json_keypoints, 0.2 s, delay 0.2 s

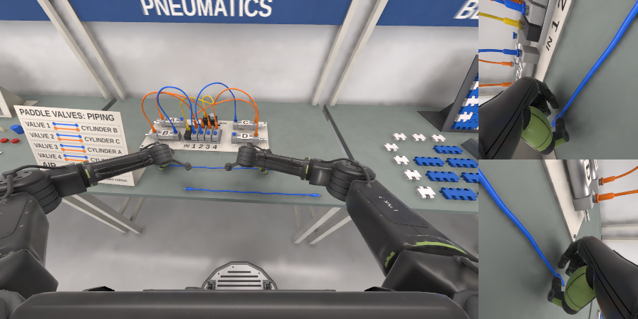R 537 -127 857, -11 -55 -83, 99 -7 -9, 7, tips 17 31 106, 18 63 108, 7 43 74, -10 41 66, -21 39 59. L 560 354 856, -3 54 -84, -99 7 8, 7, tips 18 -31 106, 18 -63 108, 6 -43 74, -10 -41 66, -22 -39 60. Base. Head 0 50. Camera 102 2 1443, 64 0 -77, 0 -100 0
{"right": {"points": [550.6, -60.2, 955.7, 523.8, -125.6, 857.7, 551.0, -127.5, 855.4], "thumb": [17.1, 30.7, 106.3], "index": [17.7, 62.8, 107.7], "middle": [6.6, 43.3, 74.3], "ring": [-9.7, 40.6, 66.0], "little": [-21.0, 39.2, 59.4]}, "left": {"points": [563.1, 289.0, 956.5, 546.1, 355.0, 856.8, 573.3, 353.1, 854.7], "thumb": [17.7, -30.7, 106.5], "index": [17.9, -62.8, 107.8], "middle": [6.4, -43.5, 74.2], "ring": [-9.9, -40.7, 65.9], "little": [-21.5, -39.3, 59.5]}, "base": [0.0, 0.0, 0.000], "head": [0.001, 0.872]}

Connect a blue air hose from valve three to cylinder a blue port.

{"right": {"points": [550.2, -60.1, 948.6, 523.1, -125.6, 850.7, 550.8, -127.5, 848.3], "thumb": [17.0, 30.7, 106.2], "index": [17.8, 63.2, 108.3], "middle": [6.6, 43.4, 73.6], "ring": [-9.8, 40.8, 65.3], "little": [-21.6, 39.2, 59.6]}, "left": {"points": [562.0, 288.7, 950.0, 545.2, 354.6, 850.2, 572.6, 352.7, 848.1], "thumb": [17.5, -31.2, 106.1], "index": [17.8, -62.6, 107.6], "middle": [6.4, -43.6, 74.8], "ring": [-9.9, -40.7, 66.0], "little": [-21.2, -39.5, 58.7]}}
